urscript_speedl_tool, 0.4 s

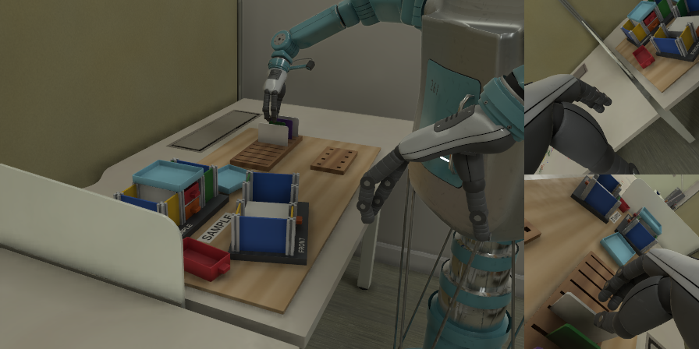R 41 419 1380, -3 100 -5, -40 -6 -92, 13, tips 15 33 124, 24 61 125, 6 61 125. L 183 257 469, 0 100 0, 91 0 -40, 96, tips 15 12 123, 21 -106 124, 4 -106 125. Base. Camera 1278, 1 40 92, 100 -2 0

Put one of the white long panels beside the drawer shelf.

speedl(in_tool([0.001, -0.001, 0.015, 0.00, 0.00, 0.00]), a=5) # right
rq_move(222) # right
set_thumb([0.000, 0.000, 0.000]) # right
set_index([0.000, 0.000, 0.000]) # right
set_middle([0.000, 0.000, 0.000]) # right
speedl(in_tool([0.000, 0.000, 0.000, 0.00, 0.00, 0.00]), a=5) # left
rq_move(0) # left
set_thumb([0.000, 0.000, 0.000]) # left
set_index([0.000, 0.000, 0.000]) # left
set_middle([0.000, 0.000, 0.000]) # left
set_base([0.000, 0.000, 0.000])
